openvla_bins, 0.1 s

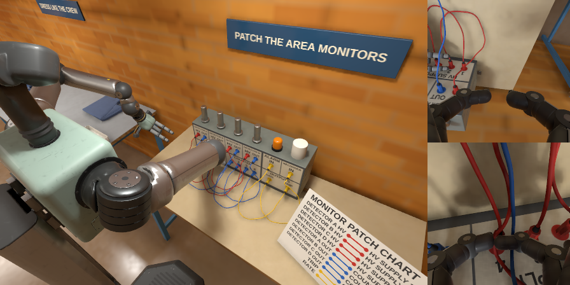R 25 103 1376, 26 22 94, -84 -42 33, 0, tips 0 -13 129, 23 90 138, 0 3 125, -23 91 138. L -307 -54 1251, 27 45 85, -86 -29 42, 16, tips 0 18 129, 23 -100 131, 0 -16 130, -23 -103 129. Base. Camera 1071, -9 -73 -68

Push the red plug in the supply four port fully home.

126 128 126 128 128 128 42 128 127 127 128 132 125 128 130 129 128 132 124 128 128 128 128 128 128 34 128 128 128 128 128 128 128 128 128 128 128 128 128 128 128
